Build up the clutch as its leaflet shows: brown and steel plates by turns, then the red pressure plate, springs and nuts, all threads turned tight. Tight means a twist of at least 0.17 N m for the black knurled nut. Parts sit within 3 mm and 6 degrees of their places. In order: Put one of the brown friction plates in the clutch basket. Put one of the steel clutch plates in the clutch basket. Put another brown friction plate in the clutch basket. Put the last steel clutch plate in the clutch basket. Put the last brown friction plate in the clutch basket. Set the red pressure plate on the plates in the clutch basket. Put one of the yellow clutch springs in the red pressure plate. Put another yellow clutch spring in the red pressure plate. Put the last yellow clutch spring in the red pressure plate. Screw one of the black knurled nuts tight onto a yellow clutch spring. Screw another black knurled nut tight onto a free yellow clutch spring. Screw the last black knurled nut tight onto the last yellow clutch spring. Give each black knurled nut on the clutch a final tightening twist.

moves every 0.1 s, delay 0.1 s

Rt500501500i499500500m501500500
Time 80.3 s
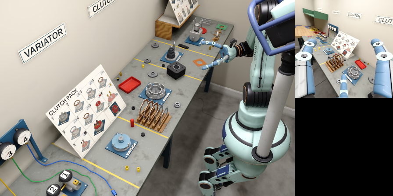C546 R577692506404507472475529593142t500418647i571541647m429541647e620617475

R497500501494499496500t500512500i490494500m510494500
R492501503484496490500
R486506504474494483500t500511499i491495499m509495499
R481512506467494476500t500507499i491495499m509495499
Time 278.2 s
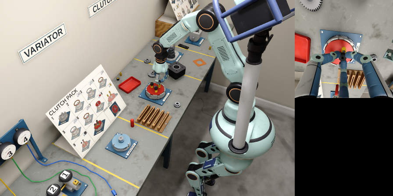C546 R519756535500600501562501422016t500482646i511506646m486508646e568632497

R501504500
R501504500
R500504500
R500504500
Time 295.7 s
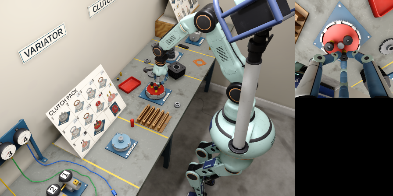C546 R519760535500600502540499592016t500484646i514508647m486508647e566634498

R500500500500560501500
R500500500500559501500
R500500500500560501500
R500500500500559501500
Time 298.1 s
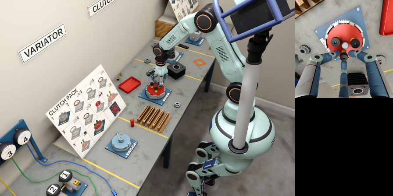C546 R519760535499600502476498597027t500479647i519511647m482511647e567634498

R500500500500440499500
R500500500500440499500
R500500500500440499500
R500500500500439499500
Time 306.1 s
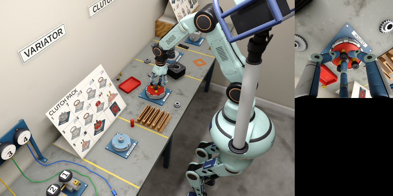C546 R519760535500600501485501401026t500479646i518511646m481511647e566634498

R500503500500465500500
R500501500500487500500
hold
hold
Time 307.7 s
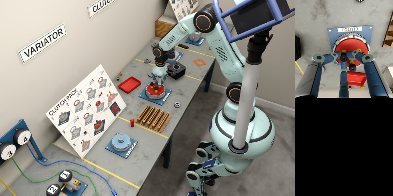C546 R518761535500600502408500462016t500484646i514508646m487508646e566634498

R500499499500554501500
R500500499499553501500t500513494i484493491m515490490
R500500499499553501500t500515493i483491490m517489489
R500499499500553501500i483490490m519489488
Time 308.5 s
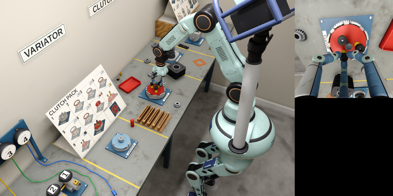C546 R519761535499600502461498592016t500484646i514508646m487508646e566634498

R499500499500531500500t500513494i484491491m517488489
R499499500500529501500t500515492i482490489m518487487
R499499500500529501500i481490489m518486487
R499500500500529501500
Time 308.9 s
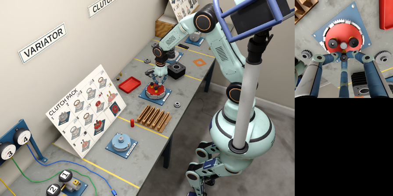C546 R519761535500600502506498600016t500484646i514507646m487509646e566634498

R499499500500522500500i481491489
R499499500500514500500
R499500500500511500500i479493489m516484488
R499499500500510501500
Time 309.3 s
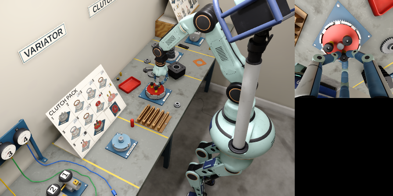C546 R519761535500600501535499594016t500484646i515506646m488511646e566634498

R500499499500510501500i479494489m515482488
R500499499500510500500
R500500499500510500500m515480487
R500500500500510500500
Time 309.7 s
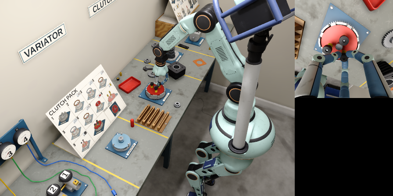C546 R519761535500600501548499588016t500484646i515506646m488511646e566634498

R500499500500510500500t500514493i479495489
R499499500500510500500
R499500500500510500500
R500500500500510500500i478497489
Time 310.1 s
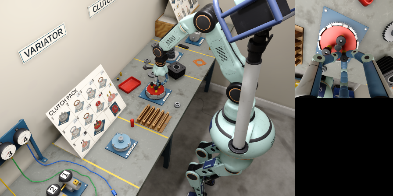C546 R519761535500600501561499579015t500485646i515506646m487509646e566634498

R500500500500496500500
hold
hold
hold
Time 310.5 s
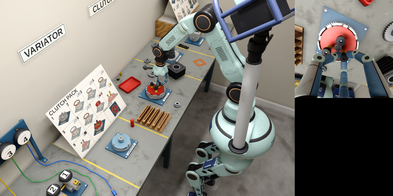C546 R519761535500600501559499581015t500484646i514508646m486508646e566634498

hold
R500499500t500507497i489497495m509491495
R500498500t500501500i500499500m501500500
R500494500t500498500i502501500m498501500
R500490500t500497500i503502500m497501500
R499486500500499500500
R497484500500495500500m498501500
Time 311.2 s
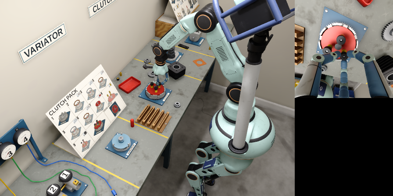C546 R519760535500600501559499581020t500482646i516508647m485509647e567633498

R488489499500480500500t500499500i501501500m498501500
R478496499499465500500t500498500i501501500
R474501499499459499500
R476503500500461499500
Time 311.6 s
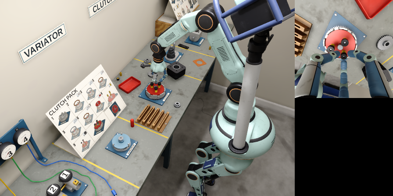C546 R515754535499600501542499591024t500480646i518509646m482510647e567633497

R485508500500476500500
R495512500500491500500i500501500
R499512500
R500510500
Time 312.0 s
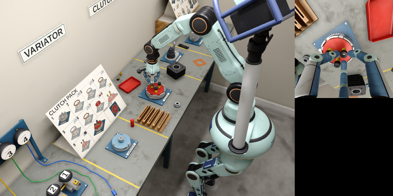C546 R507758535500600501497499600026t500479646i518510646m482510647e562637498

R500507500
R500505500
hold
hold
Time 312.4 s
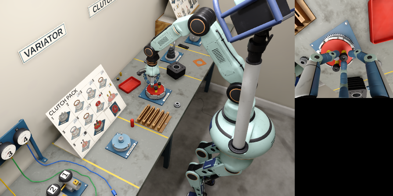C546 R507761535500600501497499600026t500479646i518511646m482510647e560639499

hold
R500500500500501501500t500504500i496498500m505497500
R500500500500502500500
R501500500500504500500t500504500i496498500m505497500
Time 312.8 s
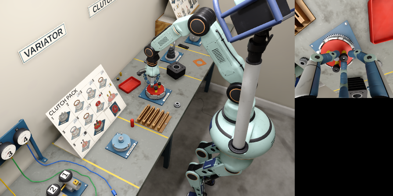C546 R507761535500600501498499600025t500480646i518511646m482510647e560639499

R500500500500507500500t500504500i496497500m500500499
R500500500500511500500t500502499i497498498m505497497
R500500500500514500500t500508496i489493494m513492493
R500500500500518500500t500512494i484492491m518489490
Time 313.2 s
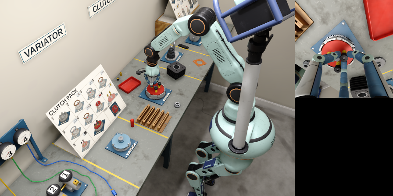C546 R507761535500600501508499600019t500483647i515508647m484510647e560639499

R500500500500520500500m516489491
R500499500500518500500
R499499500500515500500t500510495i484494492m514489492
R499499500500514500500i484495492m513488492
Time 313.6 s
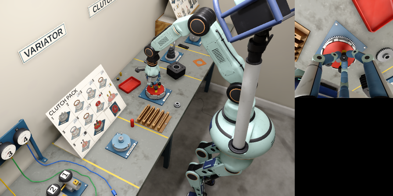C546 R507761535500600500537500593016t500484646i515506646m488510646e560639499

R500499500500514501500t500512494i481494490m515487490
R500499500500514501500t500514493i479494489m517485488
R500499500500514500500t500515492i477493487m519484487
R499500500500514500500
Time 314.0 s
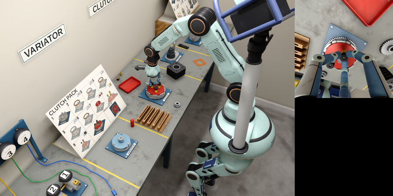C546 R507761535500600500555500583016t500484646i515506646m487509646e560639499

R499499500500514500500m518484487
R500499500500514500500m518483487
R500499500500514500500
R500499500500514500500
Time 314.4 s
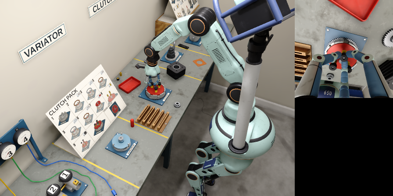C546 R507761535500600500571500570015t500484646i515506646m488510646e560639499

R500499500500513500500i477494487m517482487
R500499500500510500500
R500499500500507500500i476495487
R500499500500505500500
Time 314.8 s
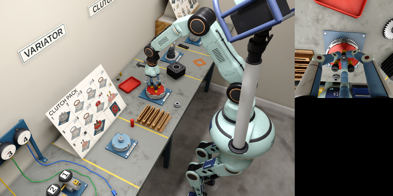C546 R507761535500600500582500558015t500484646i515506646m488510646e560639499

R500499500500505500500
R500499500500505500500i476496487m516481487
R500499500500505500500
R500499500500505500500
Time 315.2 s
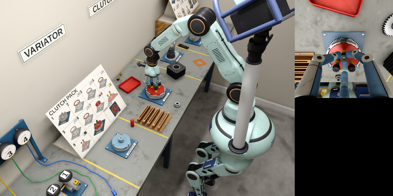C546 R507761535500600500585500553015t500484646i515506646m488509646e560639499

R500499500500505500500
R500499500500505500500t501515492i475496486m516480486
R500499500500505500500
R500499500500506500500
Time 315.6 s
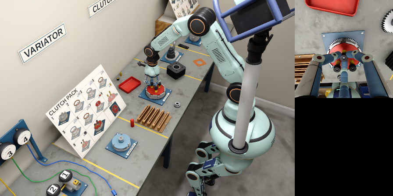C546 R507761535500600500589500546015t500484646i514507646m487509646e560639499

R500499500500506500500
R500499500500505500500
R500499500500505500500
R500500500500505500500
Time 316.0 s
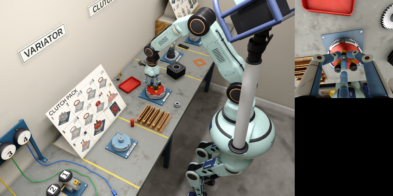C546 R507761535500600500592500540015t500484646i514508646m487508646e560639499

R500500500500505500500
R500499500500505501500
R500500500500499500500
hold
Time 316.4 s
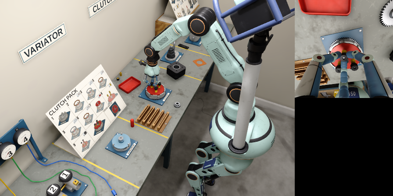C546 R507761535500600500594500534015t500484646i514508646m487508646e560639499

hold
R500500500500501500500
hold
Rt501512494i482493490m515487490
R500499500t500505498i492499497m505494497
R500498500t500499500i501501500m499500500
R500495500t500497500i502502500m497501500
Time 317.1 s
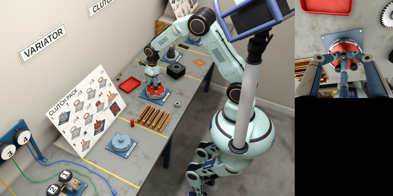C546 R507761535500600500593500537017t500483646i514508646m486509647e560639499

R500490500t500497500i502502500m497501500
R501486499500497500500
R501484497500492500500m498501500
R504489493500477500500t500499500i501501500m498501500
